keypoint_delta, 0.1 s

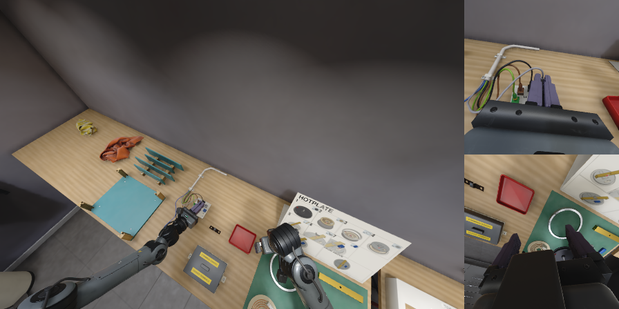R 149 706 64, 0 100 0, 99 0 14, 94. L -168 836 272, 53 35 77, 83 -1 -56, 7. Base. Camera 918, 0 81 59, 100 0 0

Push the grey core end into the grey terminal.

R500500500 L504523500500471511511471503 B500500500
